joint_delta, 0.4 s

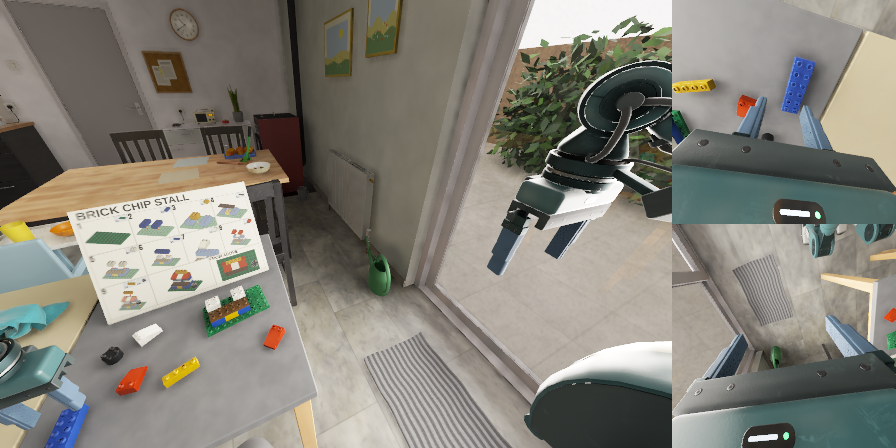R joints 30 111 -7 126 -61 99 -149, 274 -382 315, 0 0 -100, 0 100 0, 110. L joints 88 76 -102 110 85 -77 41, 394 375 82, 0 -1 -100, -12 99 -1, 48. Torso joints 370. Base. Camera 114 -27 539, 80 -25 -54, -30 -95 0

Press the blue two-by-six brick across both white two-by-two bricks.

R500500500500500500500500 L457520481492474550473500 B500500500
